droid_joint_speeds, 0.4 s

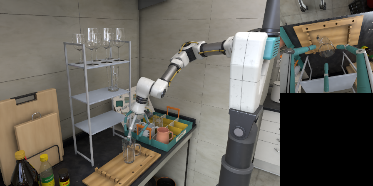R joints 82 16 -117 107 57 -61 49, 522 77 186, 23 10 -97, 56 80 22, 85, tips 0 -49 199, 42 24 199, -42 24 199. Torso joints 548. Base. Camera -143 823 746, 60 -74 -31, -77 -63 1

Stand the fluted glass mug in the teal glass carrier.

[0.04, -0.27, 0.01, -0.45, 0.59, -0.10, -0.84, 0.52, 0.000, 0.000, 0.000, 0.000, 0.000, 0.000, 0.000, 0.000, 0.000, 0.000, 0.000, 0.000, 0.000]
